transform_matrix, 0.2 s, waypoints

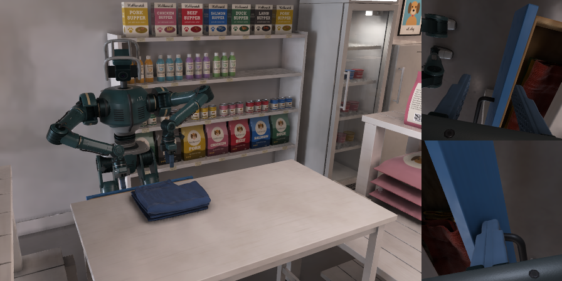R 419 -129 848, 45 0 -89, -89 -1 -45, 0. L 400 128 951, 1 1 -100, 100 0 1, 56. Base. Camera 2165 -516 1723, -84 43 -33, 45 89 1
right matrix: 0.010 -0.894 0.448 0.419 -1.000 -0.009 0.004 -0.129 0.000 -0.448 -0.894 0.848; gripper: 0.000
left matrix: -0.004 1.000 0.006 0.400 1.000 0.003 0.008 0.128 0.008 0.006 -1.000 0.951; gripper: 0.056
base: 0.000 0.000 0.000

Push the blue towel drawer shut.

right matrix: 0.008 -0.864 0.504 0.446 -1.000 -0.002 0.013 -0.129 -0.011 -0.504 -0.864 0.841
left matrix: -0.003 1.000 0.003 0.401 1.000 0.003 0.008 0.128 0.008 0.003 -1.000 0.951
